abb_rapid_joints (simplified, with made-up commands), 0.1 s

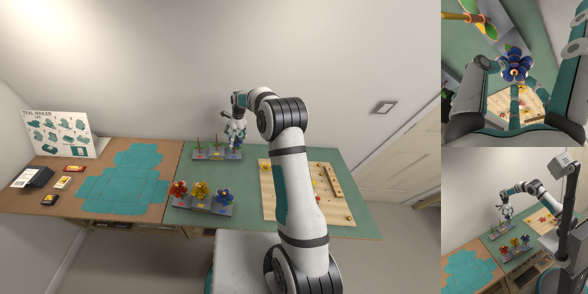R joints -13 47 74 0 58 99, 696 147 195, 0 0 -100, 6 -100 0, 43, tips 0 -30 146, 113 -36 129, 17 23 146, -18 24 146, -113 -37 129. Torso joints 802. Base. Camera 21 193 894, 64 4 -76, 7 -100 0
MoveAbsJ [-12.8,47.5,74.4,0.2,57.9,99.2], v10, fine, tool0;
g_MoveTo 43.2;
Set_thumb [0.0,-29.7,146.4];
Set_index [112.8,-36.3,129.3];
Set_middle [17.3,23.5,146.3];
Set_ring [-17.6,24.3,146.4];
Set_little [-112.7,-36.7,129.1];
Set_torso [802.1];
Set_base [0.0,0.0,0.0];

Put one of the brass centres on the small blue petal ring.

MoveAbsJ [-12.7,45.7,74.8,0.2,59.3,99.0], v100, fine, tool0;
g_MoveTo 35.3;
Set_thumb [0.0,-25.7,146.4];
Set_index [112.3,-36.2,129.7];
Set_middle [14.3,20.5,146.3];
Set_ring [-14.6,20.3,146.4];
Set_little [-112.6,-36.6,129.9];
